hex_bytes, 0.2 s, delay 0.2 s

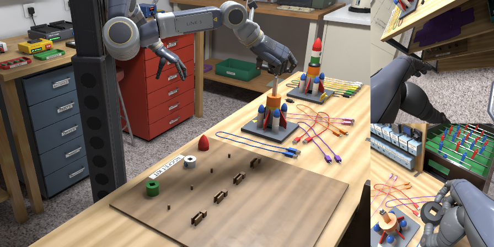R 267 373 1072, 16 90 40, 92 1 -39, 26, tips 16 19 107, 16 76 108, 6 44 66, -10 41 59, -21 40 54. L -73 572 1588, 0 100 0, -99 0 14, 96, tips 15 12 123, 21 -106 124, 4 -106 125, -13 -107 122, -28 -104 102. Base. Camera 1428, -1 45 89, 100 1 0

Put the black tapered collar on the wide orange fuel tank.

95C7A294F7FD7F47DFE0D800800800800800800800800800800800800800800800800800800800800800000800800800800800800800800800800800800800800800800800800
